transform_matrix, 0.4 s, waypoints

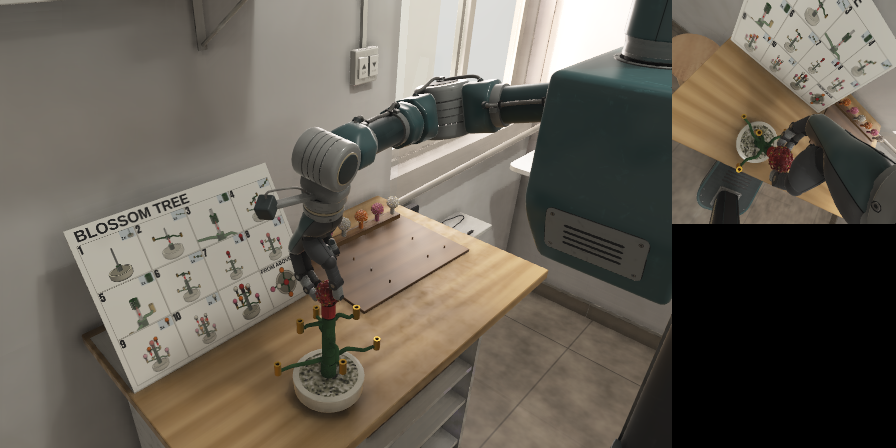R 361 181 217, -46 -5 -89, 89 -8 -46, 36, tips 15 20 124, 24 71 126, 7 71 126, -10 42 59, -22 41 53. Camera -97 619 703, 61 -61 -50, -70 -71 1
matrix: 0.047 0.885 -0.462 0.361 0.996 -0.078 -0.047 0.181 -0.078 -0.458 -0.885 0.217; gripper: 0.036; thumb: 0.015 0.020 0.124; index: 0.024 0.071 0.126; middle: 0.007 0.071 0.126; ring: -0.010 0.042 0.059; little: -0.022 0.041 0.053

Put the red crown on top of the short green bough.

matrix: 0.804 0.497 -0.327 0.361 0.590 -0.736 0.332 0.178 -0.075 -0.459 -0.885 0.216; gripper: 0.021; thumb: 0.016 0.028 0.123; index: 0.023 0.069 0.125; middle: 0.006 0.069 0.125; ring: -0.010 0.041 0.059
